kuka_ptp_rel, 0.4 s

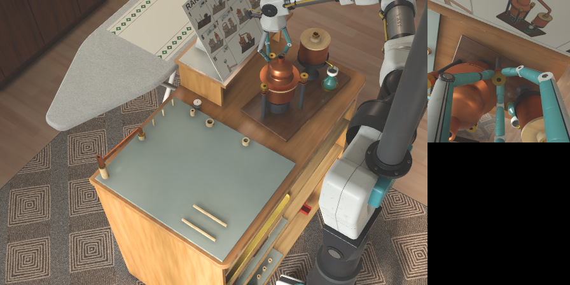R joints 92 67 -113 90 90 -68 122, 543 -519 184, 0 0 -100, -17 -98 0, 18, tips 0 -15 198, 15 4 198, -12 11 199. Torso joints 527. Base. Camera -146 678 1615, 37 -45 -81, -81 -58 -4

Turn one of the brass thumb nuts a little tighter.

PTP_REL {A1 -0.07, A2 0.02, A3 0.12, A4 0.05, A5 0.03, A6 -0.10, A7 2.78}
GRIP(14.1)
SET_index({index_x -1.0, index_y 2.7, index_z 0.0})
SET_middle({middle_x -1.5, middle_y -3.7, middle_z 0.0})
